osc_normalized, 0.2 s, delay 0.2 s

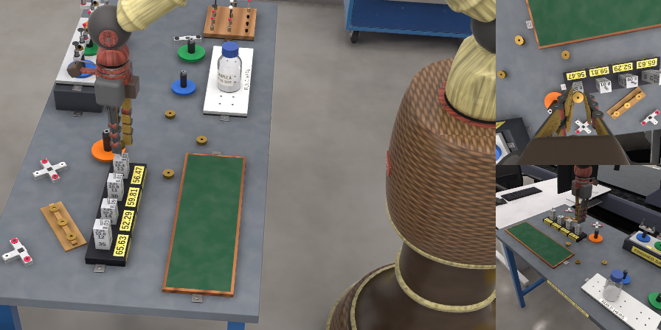R 785 61 115, 0 -1 -100, 16 99 -1, 21. Camera 529 1379 1231, -1 -75 -66, -100 -3 4

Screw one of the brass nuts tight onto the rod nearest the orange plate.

[0.000, -0.003, -0.024, 0.000, 0.000, 0.000, 0.82]
